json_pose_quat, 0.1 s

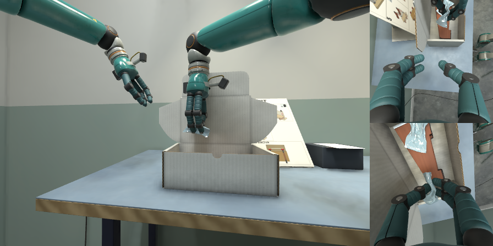R 601 47 141, -1 0 -100, -96 27 1, 0, tips 0 -8 144, 12 9 146, -12 9 146. L 638 229 230, 10 -50 -86, -99 -1 -11, 28, tips 0 23 146, 12 -22 147, -12 -22 147. Base. Camera 183 15 150, 99 17 1, 17 -99 0
{"right": {"position": [0.601, 0.047, 0.141], "rotation": [0.005, 0.603, -0.798, -0.005], "gripper": 0.000, "thumb": [0.000, -0.008, 0.144], "index": [0.012, 0.009, 0.146], "middle": [-0.012, 0.009, 0.146]}, "left": {"position": [0.638, 0.229, 0.230], "rotation": [0.143, 0.676, -0.688, 0.219], "gripper": 0.028, "thumb": [0.000, 0.023, 0.146], "index": [0.012, -0.022, 0.147], "middle": [-0.012, -0.022, 0.147]}, "base": [0.000, 0.000, 0.000]}

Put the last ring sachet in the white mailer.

{"right": {"position": [0.601, 0.046, 0.141], "rotation": [0.004, 0.603, -0.798, -0.004], "thumb": [0.000, -0.004, 0.142], "index": [0.012, 0.005, 0.144], "middle": [-0.012, 0.004, 0.144]}, "left": {"position": [0.660, 0.208, 0.233], "rotation": [0.139, 0.676, -0.688, 0.224]}}
